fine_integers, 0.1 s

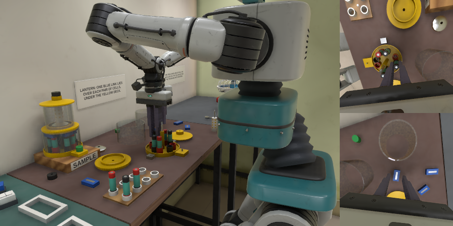R 502 -183 44, 0 0 -100, -42 -91 0, 42. L 410 -11 56, 0 0 -100, 100 -1 0, 17. Base. Camera -83 740 367, 48 -84 -25, -87 -49 -2
50153,-18331,4388,30643,-6740,38,4230,41043,-1078,5607,-22288,-22133,44,1692,0,0,0

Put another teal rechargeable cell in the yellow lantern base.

50154,-18329,4388,30643,-6739,39,4230,41045,-1081,5626,-22297,-22141,43,3102,-1,9,-3
